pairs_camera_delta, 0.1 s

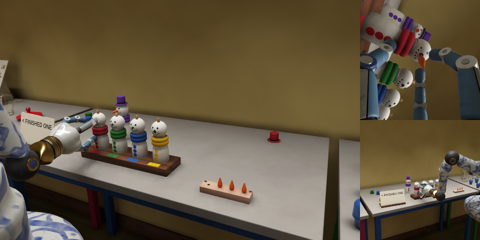R -279 15 869, 34 -35 88, -7 -94 -35, 49, tips 0 -50 153, 21 12 146, -20 12 147. Base. Camera 392, -4 -95 -31

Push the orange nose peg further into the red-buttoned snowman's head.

position x=-3 y=-5 z=-5 rotation rx=-0.2 ry=-0.1 rz=+0.3 grip=+14 thumb thumb_x=+0 thumb_y=-22 thumb_z=-4 index index_x=+0 index_y=+0 index_z=+0 middle middle_x=-1 middle_y=+0 middle_z=+0 | base forward=+0 left=+0 turn_left=+0.0
